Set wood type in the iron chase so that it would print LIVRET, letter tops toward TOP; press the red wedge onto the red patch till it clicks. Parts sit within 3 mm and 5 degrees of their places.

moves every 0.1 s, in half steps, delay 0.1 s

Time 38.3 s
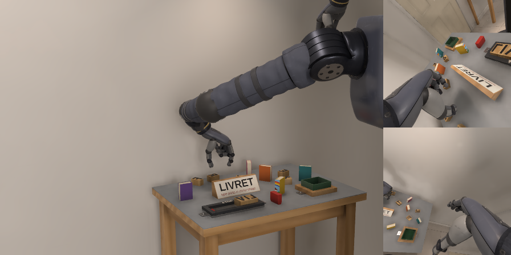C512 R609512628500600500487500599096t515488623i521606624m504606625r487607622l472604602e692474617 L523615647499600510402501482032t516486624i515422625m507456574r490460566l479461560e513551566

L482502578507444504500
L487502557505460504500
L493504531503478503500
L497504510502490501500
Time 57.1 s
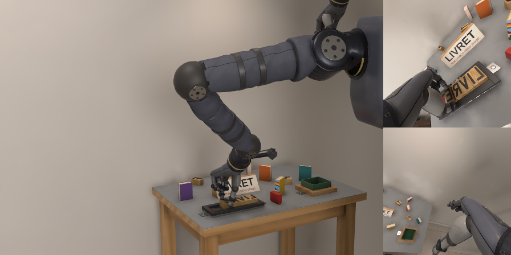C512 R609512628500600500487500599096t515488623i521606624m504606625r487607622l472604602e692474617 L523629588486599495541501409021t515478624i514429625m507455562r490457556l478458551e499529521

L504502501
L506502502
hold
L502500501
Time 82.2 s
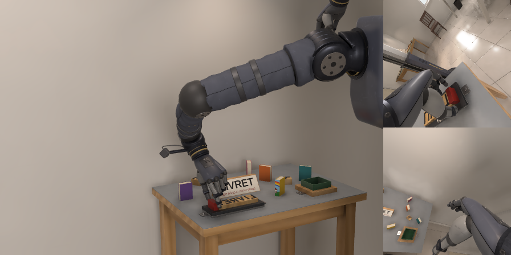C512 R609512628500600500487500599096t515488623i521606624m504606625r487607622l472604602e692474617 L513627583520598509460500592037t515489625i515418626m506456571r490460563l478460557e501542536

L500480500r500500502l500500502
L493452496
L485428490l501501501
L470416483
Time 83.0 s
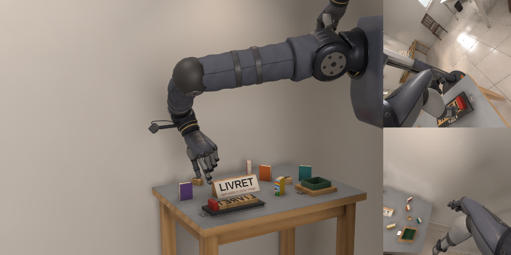C512 R610512628500600500487500599096t515488623i521606624m504606625r487607622l472604602e692474617 L505606579519598509460500592036t515488625i515418626m506456574r491460566l479461559e498527530

hold
hold
hold
hold
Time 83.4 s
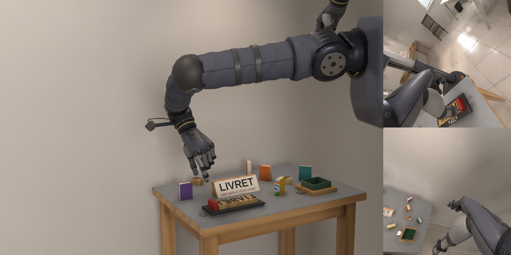C512 R609512628500600500487500599096t515488623i521606624m504606625r487607622l472604602e692474617 L503605579520598509460500592036t515488625i515418626m506456574r491460566l479461559e497526529

hold
hold
hold
hold
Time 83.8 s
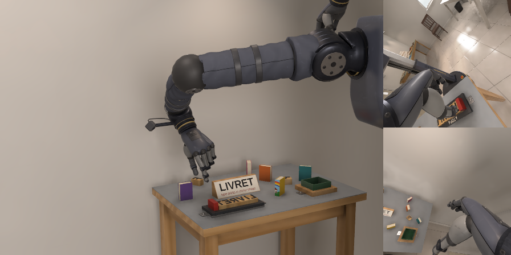C512 R609512628500600500487500599096t515488623i521606624m504606625r487607622l472604602e692474617 L503605579520598509460500592036t515488625i515418626m506456574r491460566l479461559e497526529

hold
hold
hold
hold
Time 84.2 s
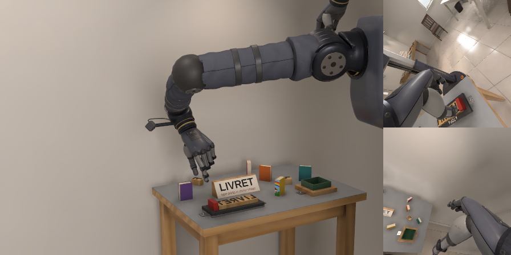C512 R609512628500600500487500599096t515488623i521606624m504606625r487607622l472604602e692474617 L503605579520598509460500592036t515488625i515418626m506456574r491460566l479461559e497526529

done
